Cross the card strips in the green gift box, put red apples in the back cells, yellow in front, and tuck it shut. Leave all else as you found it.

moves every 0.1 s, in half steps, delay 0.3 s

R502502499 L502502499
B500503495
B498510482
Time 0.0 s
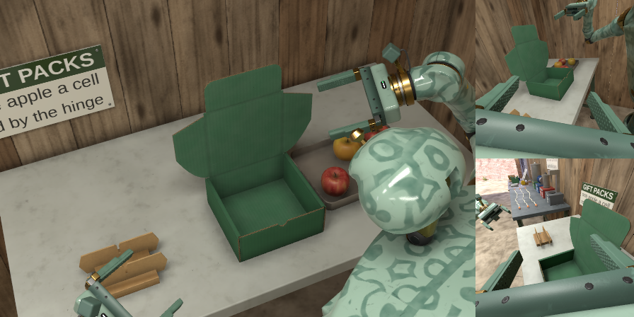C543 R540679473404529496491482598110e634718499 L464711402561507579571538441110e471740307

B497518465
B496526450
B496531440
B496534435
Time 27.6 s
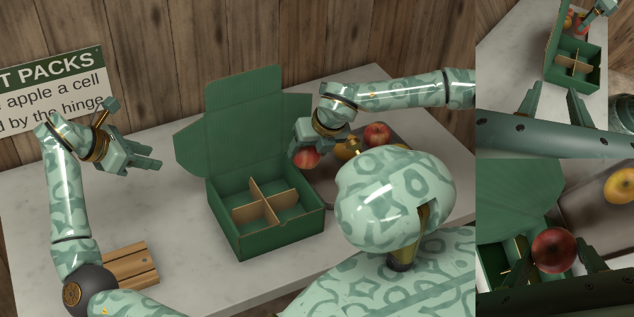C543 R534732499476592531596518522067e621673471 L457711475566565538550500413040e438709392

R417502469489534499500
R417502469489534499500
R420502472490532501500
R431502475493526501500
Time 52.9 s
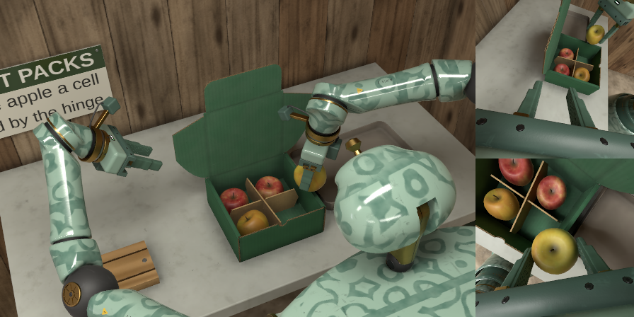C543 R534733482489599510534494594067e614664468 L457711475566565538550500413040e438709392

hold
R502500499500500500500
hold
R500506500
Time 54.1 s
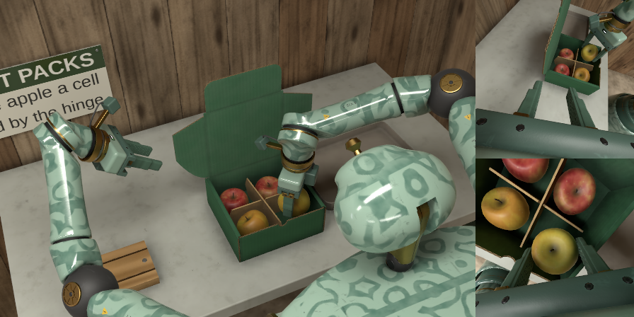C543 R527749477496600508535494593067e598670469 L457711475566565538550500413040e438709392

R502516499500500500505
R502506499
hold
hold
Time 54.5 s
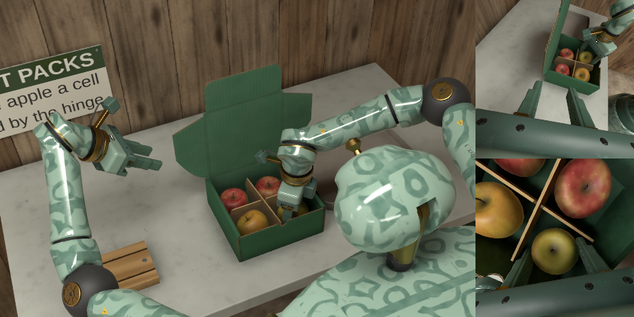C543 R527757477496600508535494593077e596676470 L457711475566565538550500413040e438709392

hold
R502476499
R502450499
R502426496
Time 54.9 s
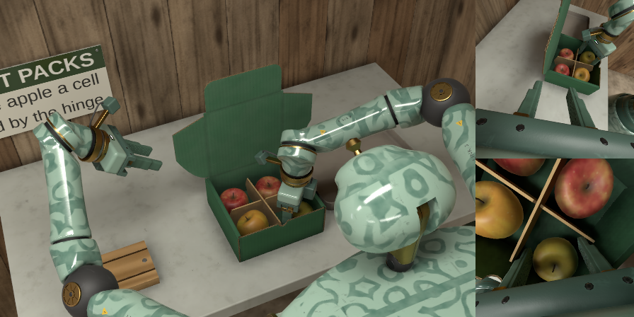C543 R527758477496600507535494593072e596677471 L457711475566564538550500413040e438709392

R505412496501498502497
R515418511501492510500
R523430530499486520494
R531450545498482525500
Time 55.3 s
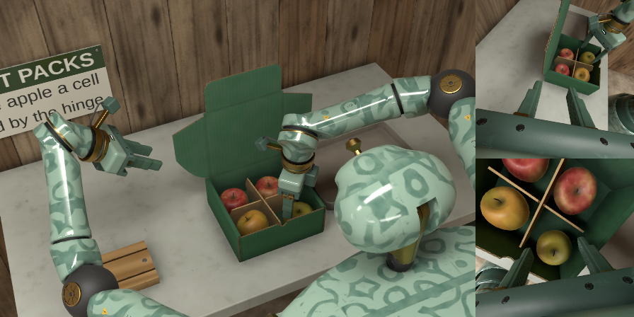C543 R528745477496600508535494593072e598671469 L457711475566564538550500413040e438709392

R533466551500478527496
R533472553499478530500
R535472552499478530495
R535470552499478530500
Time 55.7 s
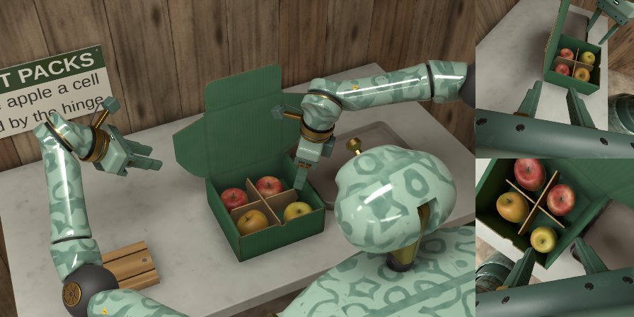C543 R533731484480598506525499597060e612666469 L457711475566564538550500413040e438709392

R533470551499478530496
R533470551499478530500
R536470551499478530495
R536468551499476530500
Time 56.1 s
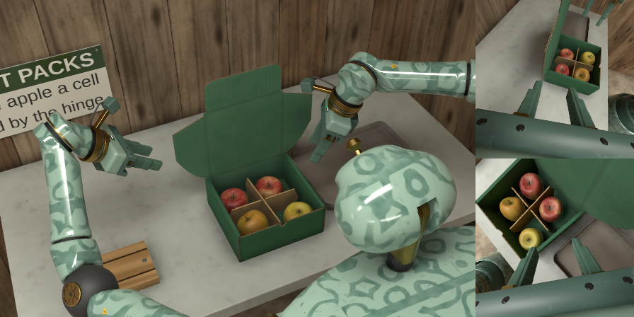C543 R540724496458591500507503600051e630672470 L457711475566564538550500413040e438709392

R535468552501476531496
R535468549501478531500
R535470546501480528500
R527476537500484521500
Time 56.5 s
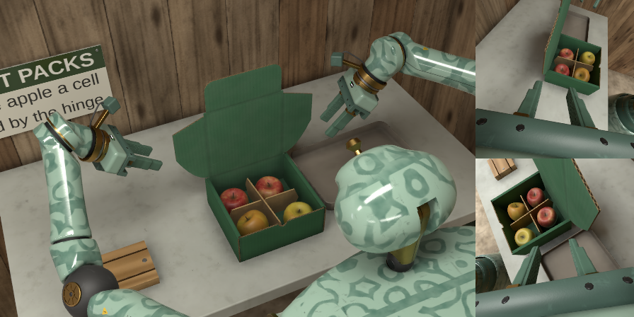C543 R548717507439579490489504599042e639680470 L457711475566564538550500413040e438709392

R517484525500488516500
R508492512499492508500
R503498500500498503497
hold
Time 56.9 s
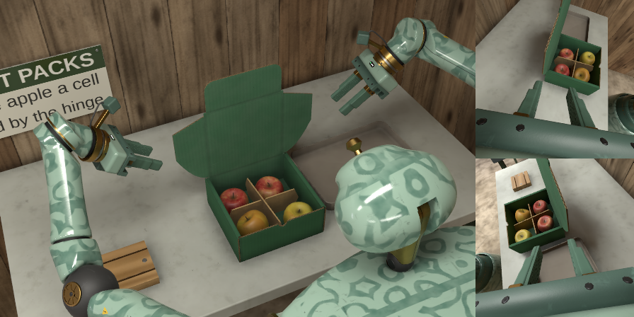C543 R555711517427566481475501597042e640685470 L457711475566565538550500413040e438709392

hold
R500502500
hold
hold
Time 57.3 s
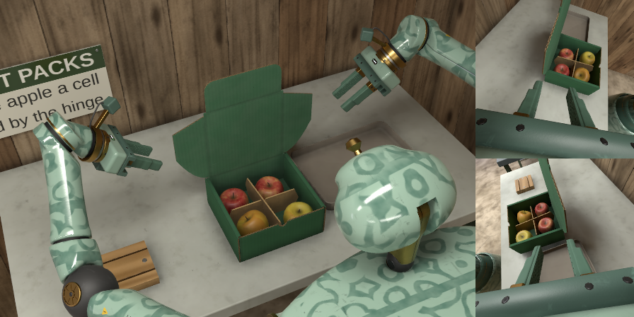C543 R556710517426564479473500596039e639685471 L457711475566565538550500413040e438709392

hold
R498506501503498492500 L503504503497502505500
R495510504505496485500 L502508509493504514500
R492514507507494478500 L503512513490504522500
R491520511509494471500 L505516515487506527500
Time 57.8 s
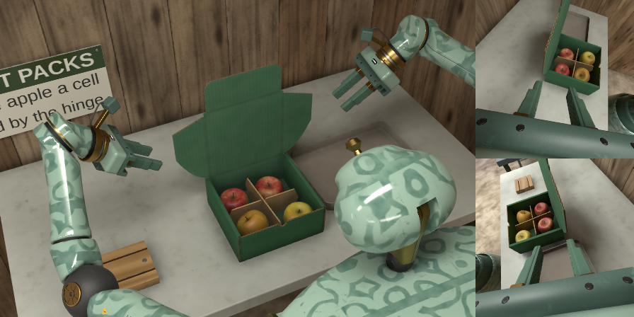C543 R555710518426564480473500596039e639685471 L457711475566564538550500413040e438709392

R492518512512494468500 L503516516487506530500
R491518511512494468500 L503514516487506530500
R491518511512492468500 L505514515485506529500
R492518512512492468500 L505514515485508529497
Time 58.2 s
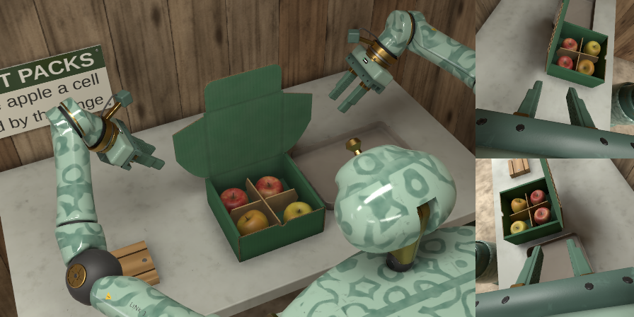C543 R554713519438576481469500595039e630681472 L458713478557576530547500412040e440702396

R489518512512494471500 L504516517488508529500
R485520507512494471494 L510516518488506529496
R472524498509494477500 L526520520490504522500
R457526487505496485491 L540524521493502514496
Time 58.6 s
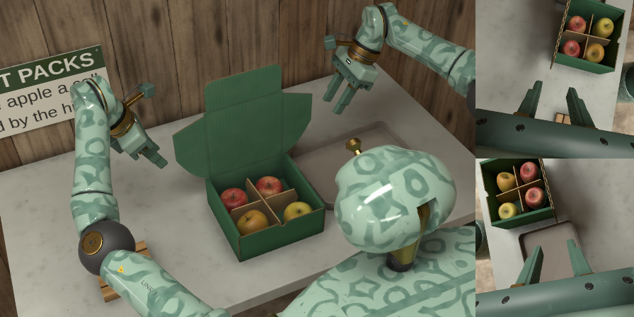C543 R552717522459590485464499593039e617676473 L458716482540590518542500409038e447693404

R458526486 L540526518
R467520486 L533520514500500503500
R484510490 L518510506
hold
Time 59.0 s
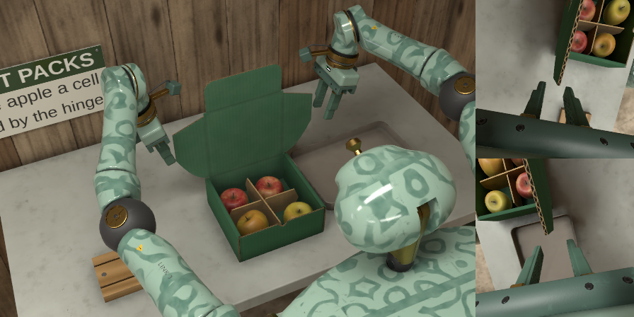C543 R546722522476597490460500592039e604675472 L463720486525596510538500408030e455689411

hold
R500500497500500500470 L502500499500500500470
hold
hold
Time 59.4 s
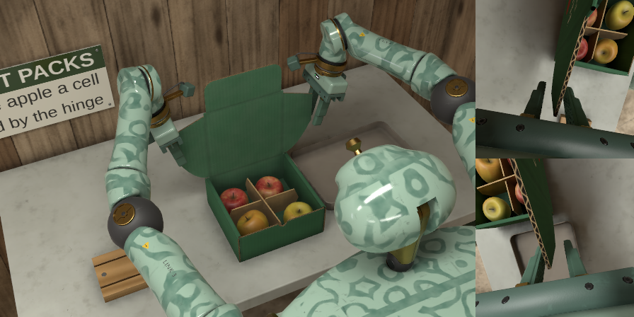C543 R541724521477597490460500592030e602677472 L468723488523597510538500408030e457691413

hold
hold
hold
hold
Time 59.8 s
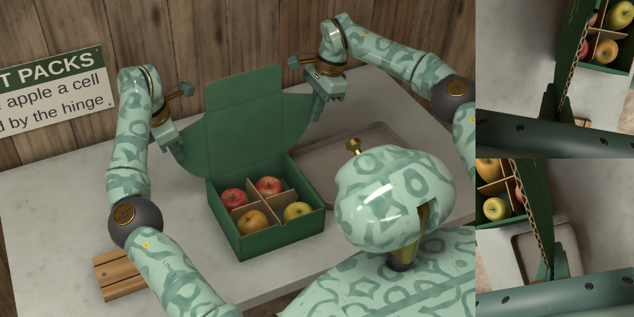C543 R541724520477597490460500592002e602676472 L468723489523597510539501408003e457691413

hold
L502500496
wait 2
R503500492501510502500e517486498 L503500492499492498500e493510495
R505500485501518502500 L507500486499482498500
R507500481500526500500 L510500484499474498500
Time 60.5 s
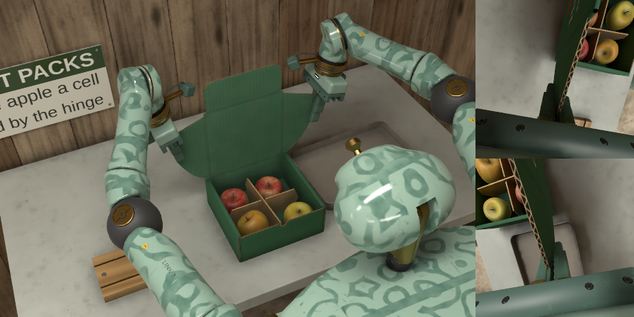C543 R541724520476597490460500592002e602676472 L468723488523597511539501408003e457691413

R506500476500532500500 L513500481499468498500
R505500472501536502500 L514500480500466500500
R503500470501536502500 L514500480500464500500
R502500472501536502500 L515502481500464500500
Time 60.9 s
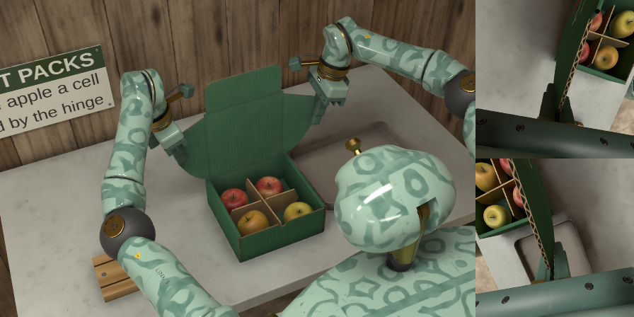C543 R542724518475597494475499597002e608674472 L469723486521597515553501415003e453694410

R500502473501534502500 L517502483500464500500e485508486
R499502472503534503500 L520502483500464500500e487504485
R496502471503536503500 L521502484500464500500e489500488
R495502473503536503500 L519502486500464500500e493502492
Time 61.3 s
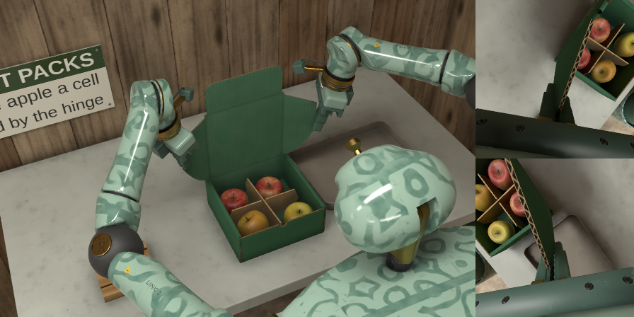C543 R543724512474596503503498600002e617671471 L472723482517596522574503432003e448700406

R495504473503534503500 L521504487503466500500e495500494
R493504474503534503500 L521504487503466500500e495496494
R493504474503534503500 L522504489503464500500e497492497
R490506474504536505500 L523506490503464500500e498488501
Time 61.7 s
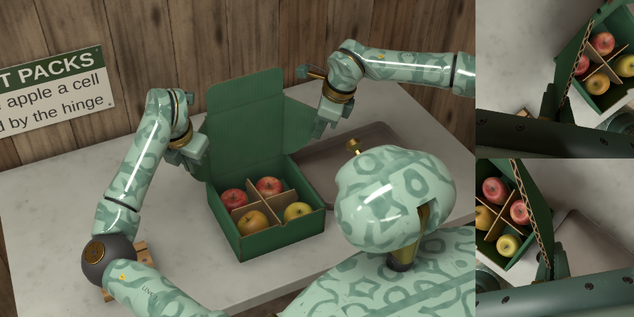C543 R542725507474596512530496595002e622669470 L475723479510595528590504456003e445701402

R489506475504536505500 L522506492503464500500e499488498
R487506476504534505500 L522506492503466500500e501486502
R486506478504534505500 L522506494504466499500e504484505
R486508478505536506500 L522508494506464500500e505484506
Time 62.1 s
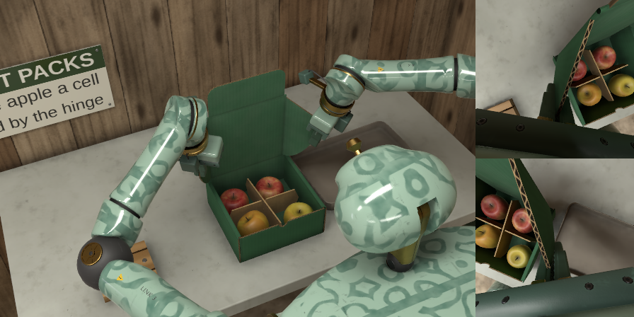C543 R540725501475594522555495584002e623667469 L480724477502594534598505481003e444701401

R486508481505536506500 L523508496506464500500e508484509
R484508482505534506500 L521508497507464499500e509482511
R484510482504534507500 L523508499507466499500e511480512
R484512482505532509500 L520510499510468499500e511482512
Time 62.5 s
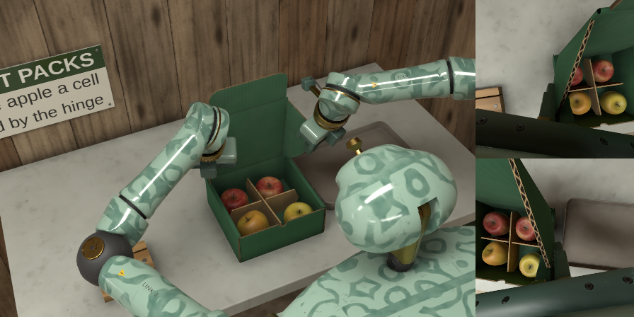C543 R537726497478592531575496566002e620665468 L485724476493592538600504508003e444698401

R486514481511530509500 L520514496514470501500e508484509
R491522481518522511500 L518520493520476504500e501488502
R498528483525514513500 L512526489525486510500e495492494
R504532483527506513500 L507530486527494513500e491492489
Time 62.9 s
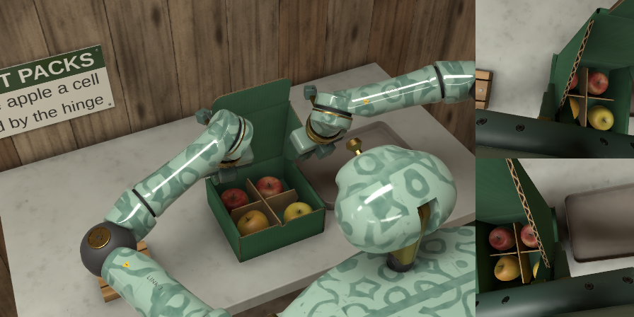C543 R534728493480589541589499545002e615664468 L490726475484589543594501534003e446695403

R505532485528500510500 L505530485526498515500e489478488
R506526489521496506500 L502524487520502514500e500460494
R506518492513496502500 L499516490512502511500e502454496
R503510495506498500500 L498510494504500507500e507466502
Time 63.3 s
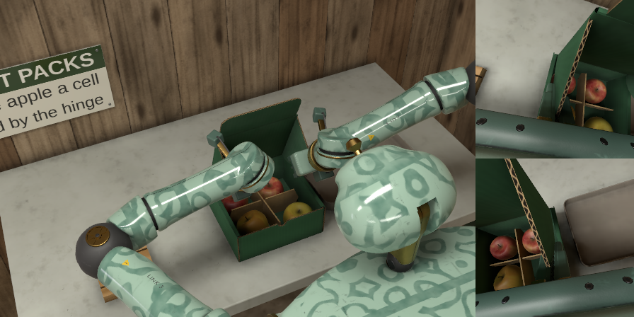C543 R533733490476576560593501537002e612664468 L493731473475576560591498541003e445694402

Le505482503
R503504497
hold
L499504498498498501526
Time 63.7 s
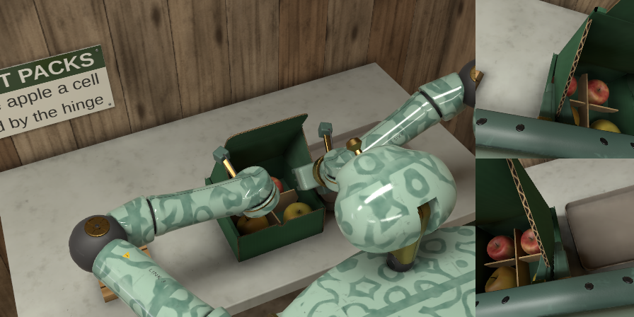C543 R534736489472569567592500539002e610664468 L493734471473569567592499539003e444687400

hold
L500502500
hold
L502498496498500501500
L506490479499508498500e494480487
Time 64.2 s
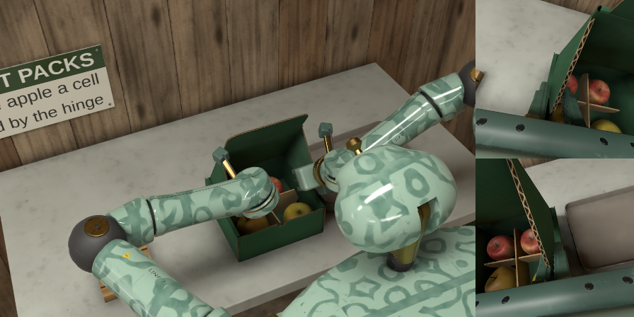C543 R534736489472569567592500539002e611664468 L493734471473569567592499539029e444687400

L510478460499516498500e481468469
L512470444499526496500e465476448
L508470440498532494500
L493482453496536493500
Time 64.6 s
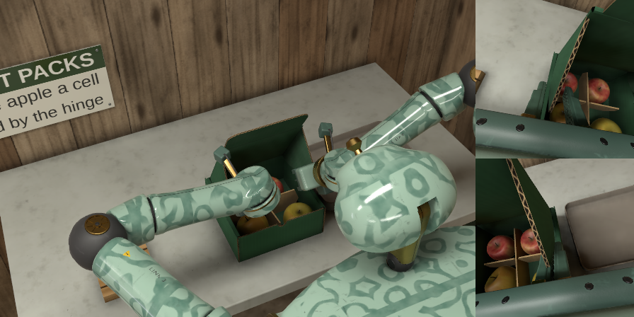C543 R534736489472569567592500539002e611664468 L493733469474570567593499537029e444685399

L478494472496536493500
L467502481496536493500
L466504482498536494503
L467500486499536493500
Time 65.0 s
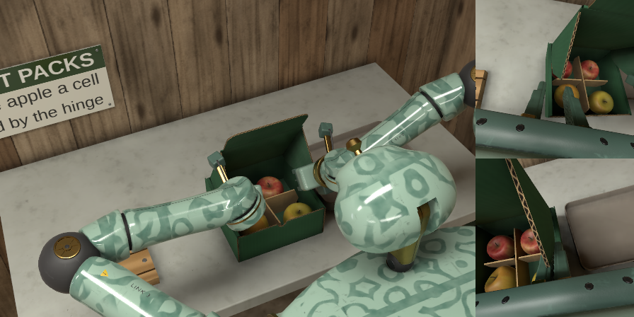C543 R534736488472569567592500539002e611665468 L494727458492572569599497516029e435684385

L468494494499536493506
L471484507498534494500
L476468524498534494507
L486450544498534494500
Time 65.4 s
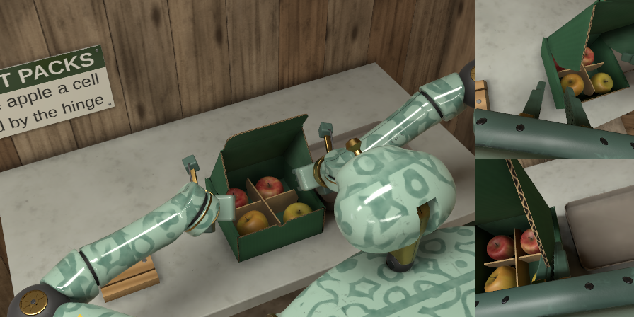C543 R534736488472569567592500539002e611665468 L487727454514573567599492488032e427690367

L493434559499534493510e515474553
L497430566499532493500e522466568
L500428567498530494506e529466576
L505428567499530496500e537468582
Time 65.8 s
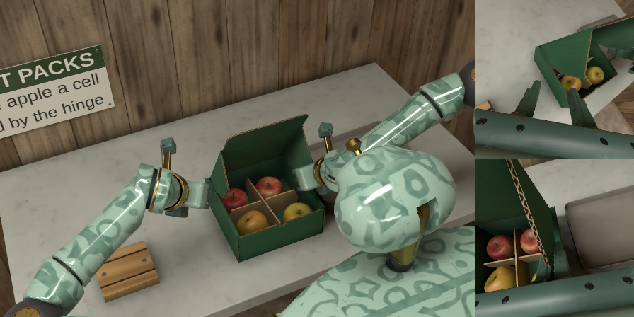C543 R534736488472569567592500539002e611665468 L481720460533574559592488464044e427689365

L513434563500532494505e545470585
L528446553500532494500e550476581
L544458541500534494500
L562472528499534493500
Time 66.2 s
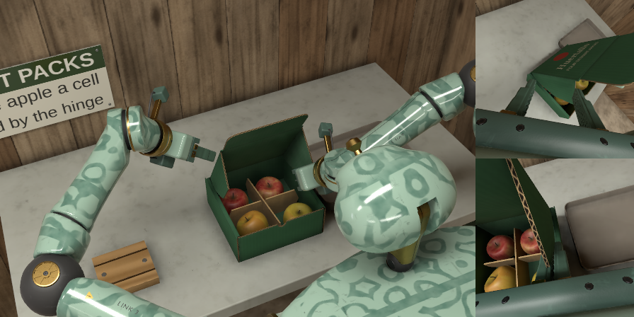C543 R534736488472569567592500539002e611664468 L481704475549573547581482444060e433682381

L570484519499534493500
L571490512499534496500
L570490511499532496503
L555492508499524496500
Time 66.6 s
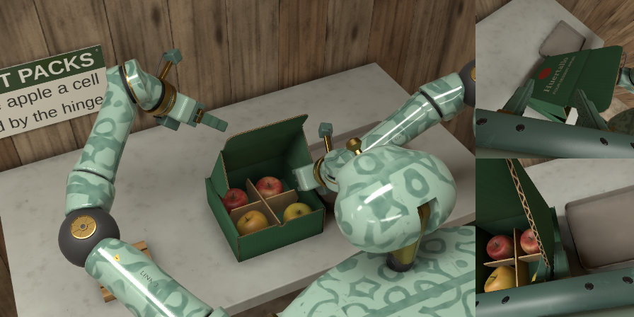C543 R534736488472569567592500539002e611664468 L490694484563571531562478425065e444678398

L536496505500518497500
L518500503
L506502500500502500500
hold
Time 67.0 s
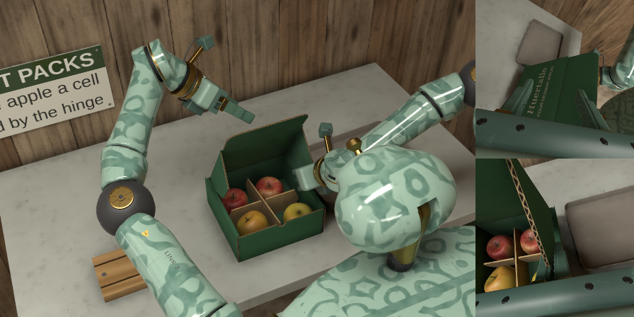C543 R534736488472569567592500539002e611664468 L505692487571569514542474413068e457676410

hold
hold
hold
hold
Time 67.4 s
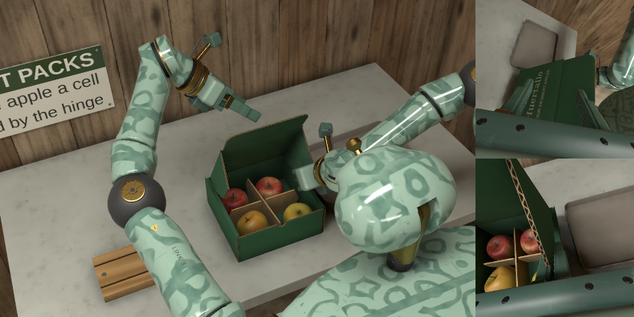C543 R534736488472569567592500539002e611664468 L507692487572568511538474411068e460676412

hold
L499502498
hold
L500502500
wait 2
L508512482
L515524466
L516536460
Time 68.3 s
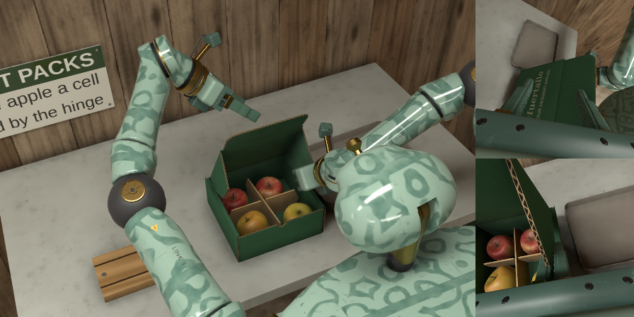C543 R534736488472569567592500539002e611664468 L507692487572568511539474411068e460676412

L514542464
L512554474
L507560486
L499558498
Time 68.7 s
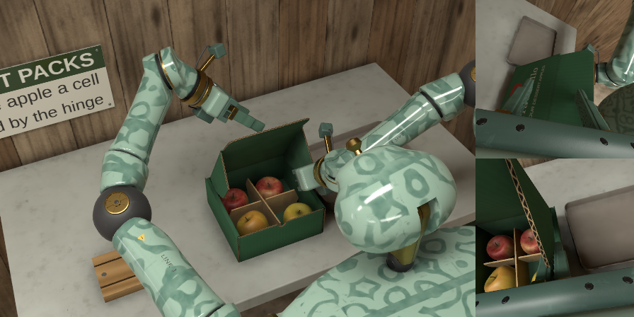C543 R534736488472569567592500539002e611665468 L509696482572568512539474411068e453679407

L497548505
L497530505
R500500500499500498526 L500516503
hold
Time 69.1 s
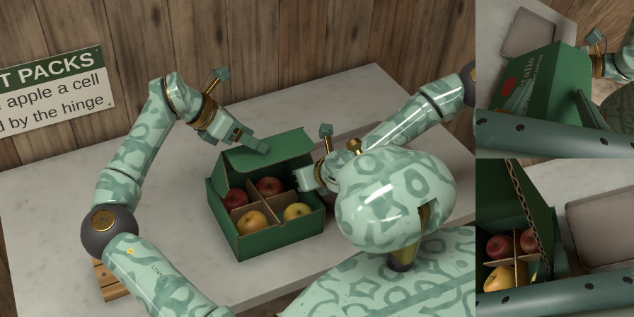C543 R534737488472569567592500539002e611665468 L511707478573568511538474411069e448686404

L500506500
hold
R502504496 L498506501501500502495
R509504477496500498500 L500508500507500505500
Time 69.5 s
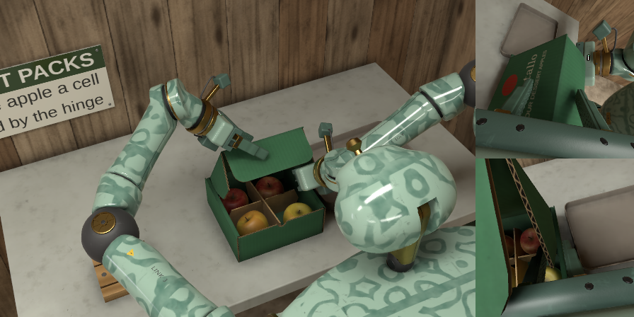C543 R534736488472569567592499539028e611664468 L511710479573568511538474411069e448688405

R521506458493500498500 L500512500514500507495
R546506471492492497500 L502516496519498510500
R568506496492484497503 L504520489523498512497
R579506527495480497500 L507524486526500515500
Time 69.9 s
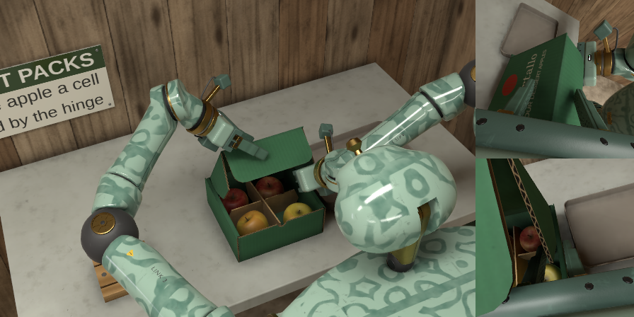C543 R535737486473570566592499539028e611664468 L511710479572568512538476411064e447688404

R576504548496478498519e628520479 L505528485526500515497
R567500553496472498500e624526469 L508532482529500515500e474504467
R555494548497468497523e610538468 L509536479532500515500
R534486536497468497500e580534473 L507538478533500516500
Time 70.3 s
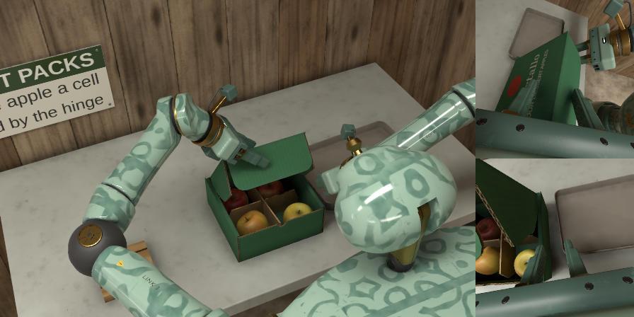C543 R548737485468574559588499548031e629666468 L512713476567570524540493409058e443689399

R515482527497466497527e547524481 L506542479533500516495
R506480522497466497500e529512485 L506546482530500516500
R503482519496468495513 L506548482529500515500
R502484514497474497500 L504540486522498510500
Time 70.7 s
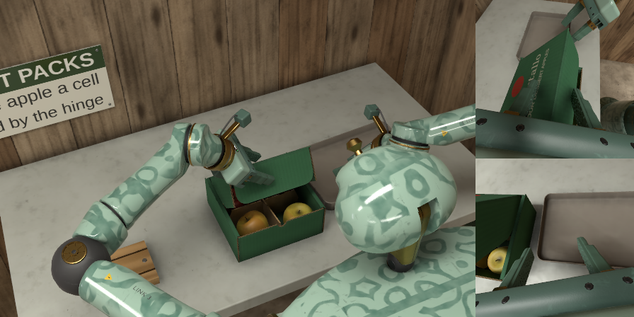C543 R560736496457576548574499567071e652673462 L514720472560569541539519410055e437691391

R501488510499482498500 L502528490514500507500
L502516496507500505500
R501502502500498500500
hold
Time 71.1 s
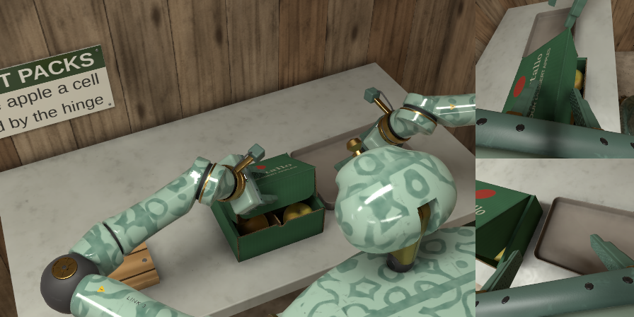C543 R561731500449579535557500582110e657675459 L516728467554564555537541417051e434695386

hold
hold
hold
hold
